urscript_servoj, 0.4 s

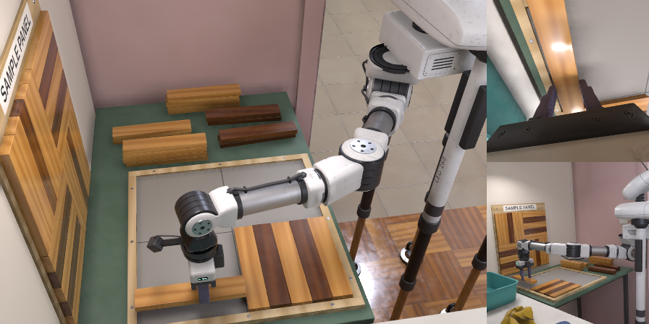R joints -58 98 91 52 -97 -94 12, 813 353 68, 0 0 -100, -11 -99 0, 44. Torso joints 537. Base. Camera 904 984 977, -20 -72 -67, -96 27 0
servoj([-1.0082, 1.7021, 1.5888, 0.9061, -1.6882, -1.6405, 0.2102])
rq_move(152)
set_torso([0.537])
set_base([0.000, 0.000, 0.0000])

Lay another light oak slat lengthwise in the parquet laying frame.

servoj([-1.0008, 1.6926, 1.5983, 0.8707, -1.6795, -1.6292, 0.2406])
rq_move(173)
set_base([0.000, 0.000, -0.0001])
